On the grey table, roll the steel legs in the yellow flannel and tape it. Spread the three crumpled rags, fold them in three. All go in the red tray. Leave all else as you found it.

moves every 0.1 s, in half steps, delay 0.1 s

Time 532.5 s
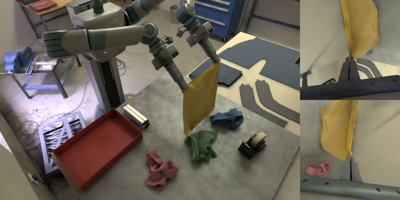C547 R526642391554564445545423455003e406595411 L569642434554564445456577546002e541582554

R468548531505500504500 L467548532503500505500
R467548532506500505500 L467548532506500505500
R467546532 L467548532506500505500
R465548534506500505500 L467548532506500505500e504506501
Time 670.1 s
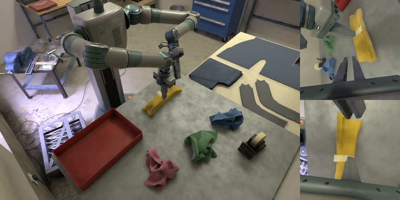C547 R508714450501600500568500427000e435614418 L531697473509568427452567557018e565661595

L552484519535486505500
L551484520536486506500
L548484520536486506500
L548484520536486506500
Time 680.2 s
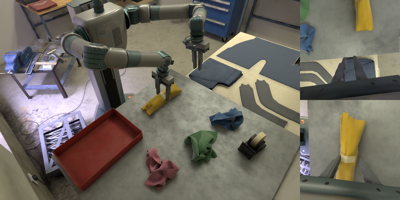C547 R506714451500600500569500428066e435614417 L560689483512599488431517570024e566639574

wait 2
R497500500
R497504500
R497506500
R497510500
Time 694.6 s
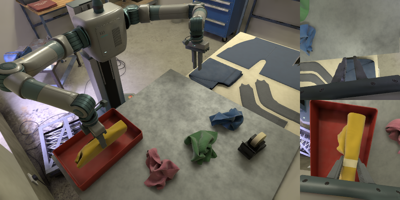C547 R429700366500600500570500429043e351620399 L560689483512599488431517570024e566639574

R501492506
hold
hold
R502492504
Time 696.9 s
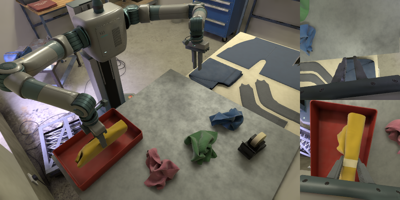C547 R430700366500600500570500429043e351620399 L560689483512599488431517570024e566639574

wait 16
L485500493497500503500
L468502485493498505500
L444506468488496511500
L426508458486496514503
L416510451483496517500
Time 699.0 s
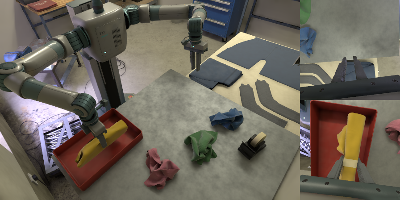C547 R430700366500600500570500429043e351620399 L554689479509598485429517568024e566640571

L413508448481496518500
L412508447481496518500
L410508449481496518500
L412508447481494518500
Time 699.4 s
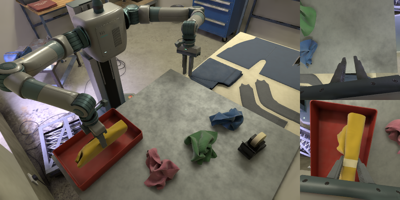C547 R430700366500600500570500429043e351620399 L542691472500597476426516565027e565643568

L410508449481494521500
L412508447481496521500e492530465
L410508449481496521500e490530464
L412508447481496518500
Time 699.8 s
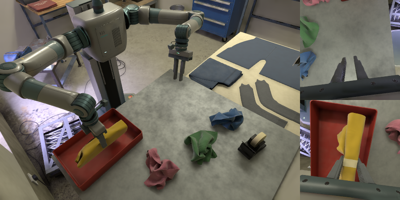C547 R430700366500600500570500429043e351620399 L527693463491594466422515561027e564648562

L412506447481494518500
L412506447481496518500
L413506448481496518503
L410506449481496518500
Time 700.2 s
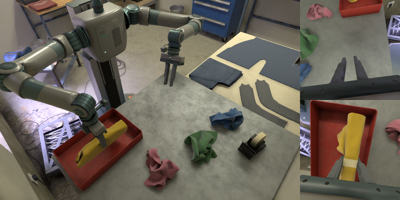C547 R430700366500600500570500429043e351620399 L512694453483588456419513558027e562654556

L413506448481494518500
L413506448479494519500
L413506448479496519500
L413504448481496518500e474550456
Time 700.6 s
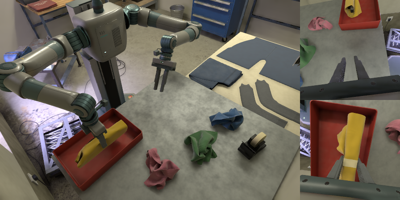C547 R430700366500600500570500429043e351620399 L497696444475581447416510554030e559661549

L413504448481496518500e469550452
L413504448481496518500e466552452
L412504450481496518500e464558456
L412504450481496518500e459562455
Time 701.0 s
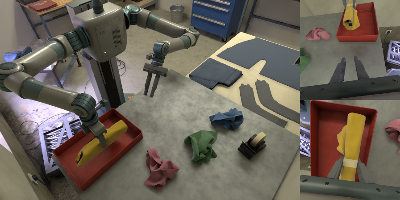C547 R430700366500600500570500429043e351620399 L483697435469572438414507551030e554669542

L414504451481494518500e455566457
L421504455483494517500
L430502459485496516500
L445500469487496513500
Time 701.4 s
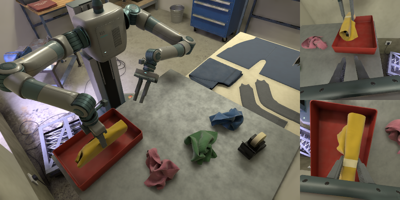C547 R430700366500600500570500429043e351620399 L468698427464562430412503548030e547679535

L459500477490498510500
L476500488
L488498496496500502500
hold
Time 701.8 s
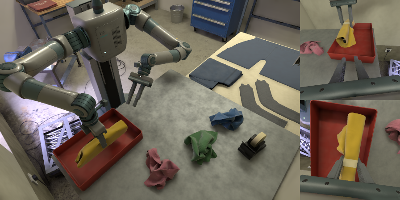C547 R430700366500600500570500429043e351620399 L460698422461555426412500547030e542687531

hold
hold
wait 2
L503498505
hold
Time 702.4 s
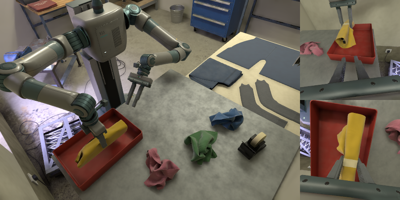C547 R430700366500600500570500429043e351620399 L460698422461555426412500547030e542687531

hold
L501498506
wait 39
R494490508
R490484512
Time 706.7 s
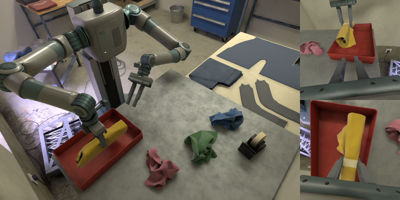C547 R430700366500600500570500429043e351620399 L460699422461555426412500547030e542687531

R482476519
R478472524500498500500e482490506
R476468527e478490508
R475468528e475490508
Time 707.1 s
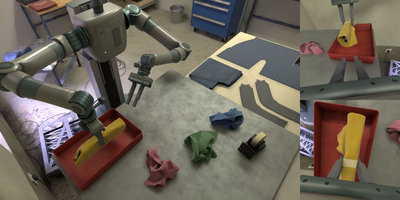C547 R427698368500600500571500429043e348620399 L460699422461555426412500547030e542687531

R472470532502498501500
R471474530
R469480532
R469484532
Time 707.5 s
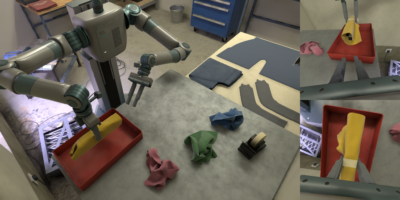C547 R423693373500600500571500430043e341619402 L460699422461555426412500547030e542687531

R470488535
R468492536
R468492536
R467494535
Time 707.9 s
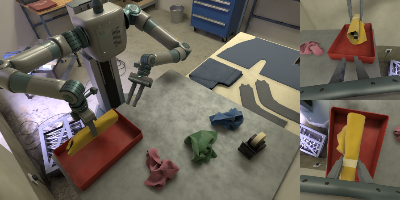C547 R418692378500600500571500430043e337620403 L460699422461555426412500547030e542687531

R468496533
R469498532
R473504530
R477510525e478510508
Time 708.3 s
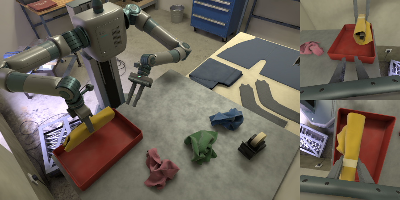C547 R412693383500600500571500430043e329623405 L460699422461555426412500547030e542687531

R484522520e486510504
R487530516e490512502
R493536512e497520497
R497538507e495528496
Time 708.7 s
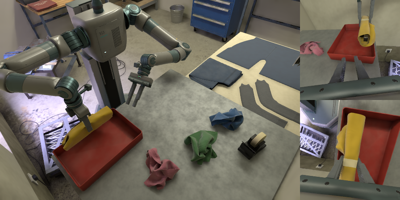C547 R410696386500600501571501430043e327625406 L460699422461555426412500547030e542687531

R498538506e498524496
R499538504
R500534503
R500530503
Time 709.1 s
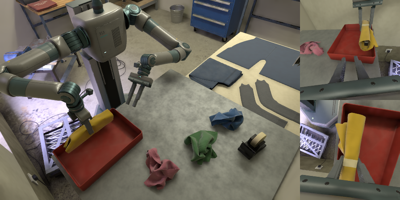C547 R409704387500600501571501430043e327629406 L460699422461555426412500547030e542687531

R500524503
R500516503
R499508504
hold
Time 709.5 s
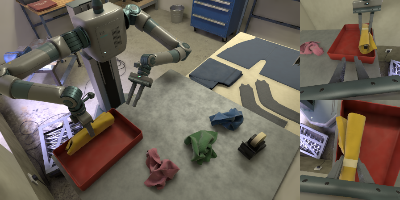C547 R409709387500600501571501430043e327630405 L460699422461555426412500547030e542687531

hold
hold
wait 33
R500498503
R500502503498500499500
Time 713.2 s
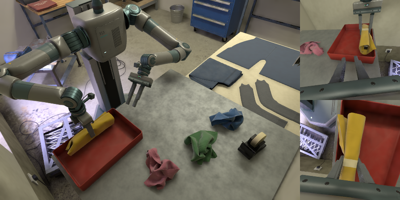C547 R409710387500600501571501430043e327631405 L460699422461555426412500547030e542687531

R500508503
R499514504
R499516504
R499518504500498500500
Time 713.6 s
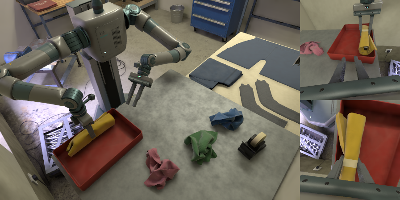C547 R409712387500600500571500430043e327631405 L460699422461555426412500547030e542687531

R499518504
R500518503
R500516503
R500514503
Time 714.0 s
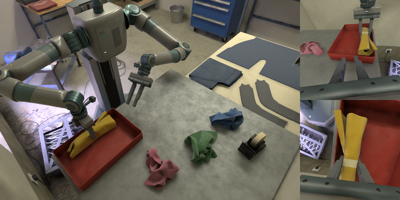C547 R409716387500600500572500431043e327632405 L460699422461555426412500547030e542687531

R499510504
R499506504
hold
hold
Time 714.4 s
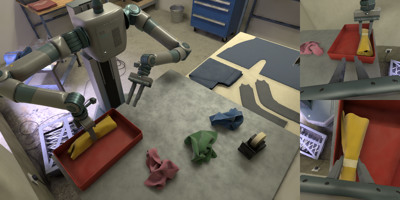C547 R409718387500600500572500431043e327633405 L460699422461555426412500547030e542687531

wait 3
R500498503
R500500503
R500504503
R500504503
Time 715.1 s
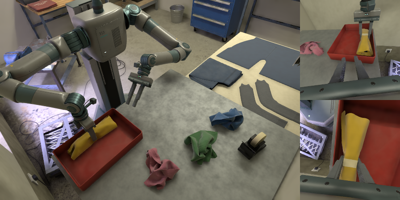C547 R409719387500600500572500431043e327633405 L460699422461555426412500547030e542687531

R500506503
R500504503
R499506502
R499506502
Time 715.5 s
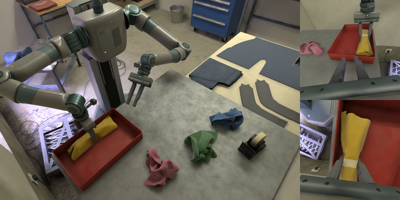C547 R409720387500600500572500431043e328634404 L460699422461555426412500547030e542687531

Re501510498
R500494503500500500500e504500498
Re504498498
hold
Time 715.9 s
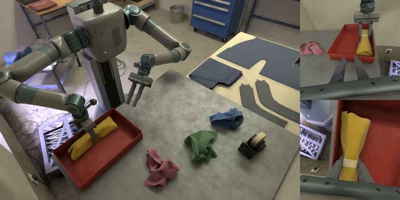C547 R409721387501600500572500431043e327635405 L460699422461555426412500547030e542687531

hold
hold
hold
hold
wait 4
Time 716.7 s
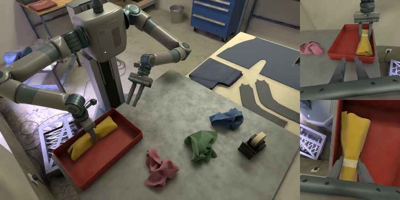C547 R409720387501600500572500431043e328634404 L460699422461555426412500547030e542687531

hold
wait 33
R500494503
hold
hold
